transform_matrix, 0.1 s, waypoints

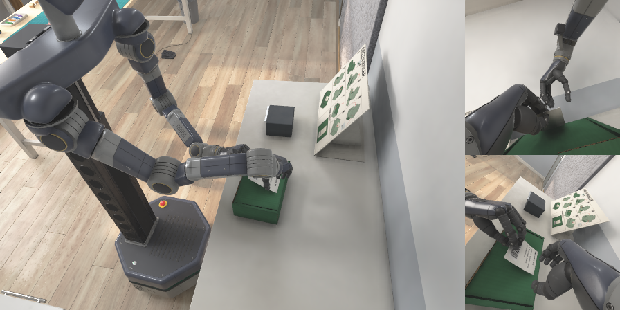R 601 -44 148, -1 -2 -100, 25 97 -3, 42, tips 15 18 124, 21 75 125, 4 75 125, -12 76 121, -27 78 109. L 529 2 125, 85 -35 -38, -45 -13 -88, 0, tips 16 -40 123, 22 -50 125, 4 -52 125, -12 -53 120, -27 -48 109. Base. Camera 709 -662 973, -24 63 -74, 96 26 -8
right matrix: -0.969 0.246 -0.009 0.601 0.247 0.969 -0.024 -0.044 0.003 -0.025 -1.000 0.148; gripper: 0.042; thumb: 0.015 0.018 0.124; index: 0.021 0.075 0.125; middle: 0.004 0.075 0.125; ring: -0.012 0.076 0.121; little: -0.027 0.078 0.109
left matrix: -0.261 -0.449 0.854 0.529 -0.928 -0.128 -0.351 0.002 0.267 -0.884 -0.383 0.125; gripper: 0.000; thumb: 0.016 -0.040 0.123; index: 0.022 -0.050 0.125; middle: 0.004 -0.052 0.125; ring: -0.012 -0.053 0.120; little: -0.027 -0.048 0.109
base: 0.000 0.000 0.000

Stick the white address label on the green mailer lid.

right matrix: -0.975 0.221 -0.002 0.602 0.221 0.975 -0.025 -0.008 -0.004 -0.025 -1.000 0.125; ring: -0.013 0.076 0.121; little: -0.028 0.078 0.109
left matrix: -0.271 -0.429 0.862 0.521 -0.927 -0.124 -0.353 0.003 0.259 -0.895 -0.364 0.108; thumb: 0.017 -0.049 0.120; index: 0.020 -0.041 0.121; middle: 0.005 -0.048 0.122; little: -0.028 -0.048 0.109
